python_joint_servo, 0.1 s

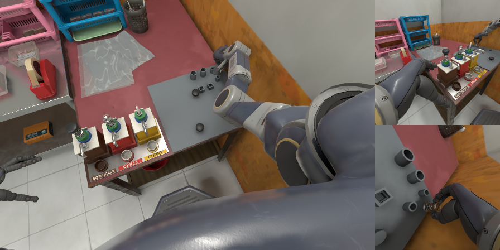R joints 12 47 41 31 -4 -35 -72, 659 -440 60, 11 -37 -92, 96 27 1, 21, tips 15 27 124, 24 64 125, 6 63 125, -10 40 61, -21 39 55. L joints 97 23 -45 80 79 -102 -50, 350 373 192, 4 -61 -79, -92 28 -26, 96, tips 15 12 123, 21 -106 124, 4 -106 125, -13 -107 122, -28 -104 102. Torso joints 699. Base. Head -22 64. Camera 91 -23 764, 40 -16 -90, -37 -93 0
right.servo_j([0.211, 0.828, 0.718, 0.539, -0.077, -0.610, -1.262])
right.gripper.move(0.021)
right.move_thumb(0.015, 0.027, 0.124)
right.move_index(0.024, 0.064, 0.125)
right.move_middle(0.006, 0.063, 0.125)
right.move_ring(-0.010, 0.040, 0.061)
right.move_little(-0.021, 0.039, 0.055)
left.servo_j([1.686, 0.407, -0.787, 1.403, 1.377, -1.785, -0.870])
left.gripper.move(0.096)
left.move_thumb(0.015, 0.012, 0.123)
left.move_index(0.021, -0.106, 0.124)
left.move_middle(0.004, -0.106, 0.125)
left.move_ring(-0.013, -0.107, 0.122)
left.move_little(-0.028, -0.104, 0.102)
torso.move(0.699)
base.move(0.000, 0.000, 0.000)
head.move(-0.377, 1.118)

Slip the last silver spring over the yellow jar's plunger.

right.servo_j([0.132, 0.799, 0.760, 0.697, -0.097, -0.713, -1.244])
right.gripper.move(0.006)
right.move_thumb(0.016, 0.040, 0.121)
right.move_index(0.023, 0.058, 0.124)
right.move_middle(0.006, 0.056, 0.123)
right.move_ring(-0.010, 0.040, 0.058)
right.move_little(-0.021, 0.039, 0.053)
left.servo_j([1.686, 0.408, -0.786, 1.403, 1.378, -1.786, -0.869])
